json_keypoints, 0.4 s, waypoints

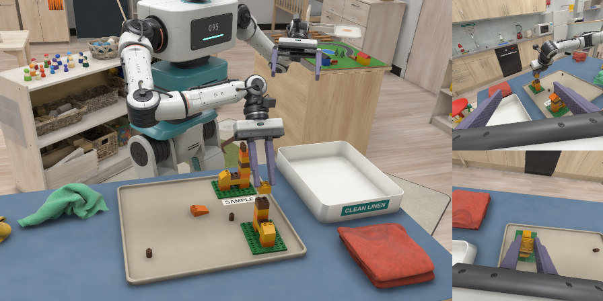R 566 -256 169, 49 -37 -79, -60 -80 0, 30. L 417 97 349, 49 -80 -34, -85 -52 -1, 128. Base. Camera 1082 -1072 783, -55 69 -48, 77 64 4
{"right": {"points": [507.5, -211.9, 264.1, 581.5, -236.3, 169.4, 551.1, -276.6, 169.5]}, "left": {"points": [358.1, 192.7, 390.2, 353.9, 58.0, 348.6, 480.3, 135.0, 350.0]}, "base": [0.0, 0.0, 0.000]}

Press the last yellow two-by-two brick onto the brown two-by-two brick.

{"right": {"points": [507.1, -212.1, 243.8, 572.3, -248.5, 149.3, 560.3, -264.5, 149.4]}, "left": {"points": [358.1, 192.6, 390.2, 353.9, 58.0, 348.5, 480.3, 134.9, 350.0]}}
